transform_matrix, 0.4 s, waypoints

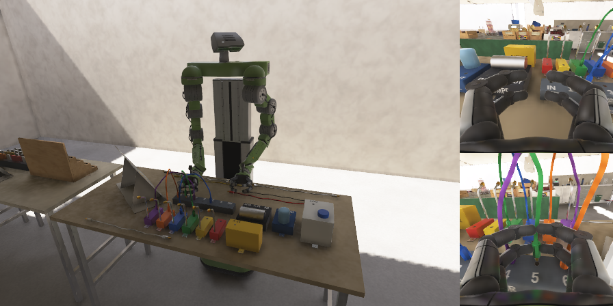R 495 -97 98, 99 9 -5, 9 -100 -1, 0, tips 18 -7 128, 18 7 130, -18 11 130, -18 -12 130. L 405 189 99, 99 8 -8, 8 -100 -2, 26, tips 19 21 131, 18 -21 131, -18 -21 131, -18 22 131. Base. Camera 1609 542 827, -88 -29 -38, -30 95 -3
right matrix: 0.048 0.094 0.994 0.495 -0.005 -0.996 0.094 -0.097 0.999 -0.010 -0.047 0.098; gripper: 0.000; thumb: 0.018 -0.007 0.128; index: 0.018 0.007 0.130; middle: -0.018 0.011 0.130; ring: -0.018 -0.012 0.130
left matrix: 0.083 0.082 0.993 0.405 -0.012 -0.996 0.084 0.189 0.996 -0.018 -0.082 0.099; gripper: 0.026; thumb: 0.019 0.021 0.131; index: 0.018 -0.021 0.131; middle: -0.018 -0.021 0.131; ring: -0.018 0.022 0.131
base: 0.000 0.000 0.000

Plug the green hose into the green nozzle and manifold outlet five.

right matrix: 0.054 0.094 0.994 0.494 0.001 -0.996 0.094 -0.097 0.999 -0.004 -0.053 0.082; thumb: 0.019 0.009 0.117; index: 0.018 -0.021 0.107; middle: -0.018 -0.015 0.109; ring: -0.018 0.016 0.109
left matrix: 0.084 0.082 0.993 0.405 -0.011 -0.996 0.084 0.190 0.996 -0.018 -0.082 0.099; middle: -0.018 -0.020 0.131
